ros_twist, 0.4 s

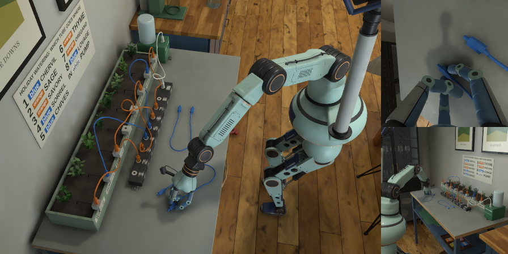R 510 591 838, 32 50 -81, -45 -67 -59, 24, tips 0 26 109, 15 8 146, -15 8 147. Base. Camera 337 1204 2072, 11 -63 -77, -98 -18 1

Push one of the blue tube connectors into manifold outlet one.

twist: {linear: {x: 0.001, y: 0.000, z: 0.007}, angular: {x: 0.00, y: 0.00, z: 0.00}}
gripper: {position: 0.025}
thumb: {thumb_x: 0.000, thumb_y: 0.000, thumb_z: 0.000}
index: {index_x: -0.001, index_y: 0.005, index_z: 0.005}
middle: {middle_x: 0.002, middle_y: 0.003, middle_z: 0.001}
cmd_vel: {linear: {x: 0.000, y: 0.000}, angular: {z: 0.000}}
